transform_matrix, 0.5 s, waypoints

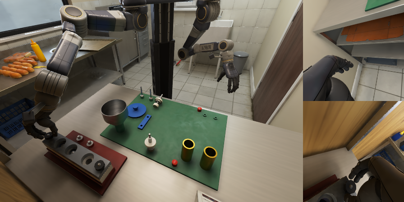R 476 -657 921, 0 0 -100, -21 -98 0, 32, tips 15 23 124, 24 70 125, 6 70 125, -10 40 63, -21 40 57. L 302 269 833, -9 0 -100, -100 0 9, 96, tips 15 12 123, 21 -106 124, 4 -106 125, -13 -107 122, -28 -104 102. Base. Camera 898 -341 1321, -76 17 -63, 26 96 -6
right matrix: 0.977 -0.212 0.000 0.476 -0.212 -0.977 -0.002 -0.657 0.000 0.002 -1.000 0.921; gripper: 0.032; thumb: 0.015 0.023 0.124; index: 0.024 0.070 0.125; middle: 0.006 0.070 0.125; ring: -0.010 0.040 0.063; little: -0.021 0.040 0.057
left matrix: -0.003 -0.996 -0.089 0.302 -1.000 0.003 0.001 0.269 -0.001 0.089 -0.996 0.833; gripper: 0.096; thumb: 0.015 0.012 0.123; index: 0.021 -0.106 0.124; middle: 0.004 -0.106 0.125; ring: -0.013 -0.107 0.122; little: -0.028 -0.104 0.102
base: 0.000 0.000 0.000

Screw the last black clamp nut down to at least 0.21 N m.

right matrix: 0.753 0.658 0.003 0.475 0.658 -0.753 0.002 -0.657 0.004 0.000 -1.000 0.921; ring: -0.010 0.040 0.065; little: -0.021 0.039 0.059
left matrix: -0.003 -0.996 -0.090 0.302 -1.000 0.003 0.001 0.269 -0.001 0.090 -0.996 0.833
